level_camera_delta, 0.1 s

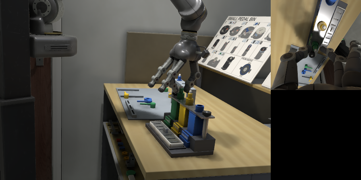R 187 238 1050, -4 100 -2, -86 -5 -50, 27, tips 0 -26 176, 30 113 167, 0 24 178, -30 116 164. Base. Camera 1234, 2 24 97, 100 -6 0

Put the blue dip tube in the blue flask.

R500481503500500500502t500499500i500510492m500501500r500507494 B500500500
